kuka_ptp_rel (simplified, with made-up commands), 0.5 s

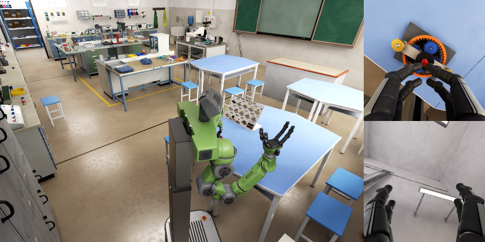R joints 4 -27 68 104 -4 47 -9, 325 -238 693, -9 -8 99, -99 -8 -9, 126, tips 18 -74 147, 18 74 147, -18 74 147, -18 -74 147. L joints 52 -2 78 35 122 146 -143, 364 565 124, 0 -1 -100, 84 -54 0, 6, tips 18 10 147, 18 -12 147, -18 -12 147, -18 12 147. Torso joints 643. Base. Camera -294 -953 1233, 17 84 -51, 98 -20 0

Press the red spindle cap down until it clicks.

L: PTP_REL {A1 0.03, A2 -0.17, A3 -0.95, A4 0.76, A5 0.62, A6 -0.79, A7 0.59}
L: GRIP(0.0)
L: SET_thumb({thumb_x 0.0, thumb_y -7.7, thumb_z -1.8})
L: SET_index({index_x 0.0, index_y 9.8, index_z -2.6})
L: SET_middle({middle_x 0.0, middle_y 10.1, middle_z -2.3})
L: SET_ring({ring_x 0.0, ring_y -10.1, ring_z -2.3})
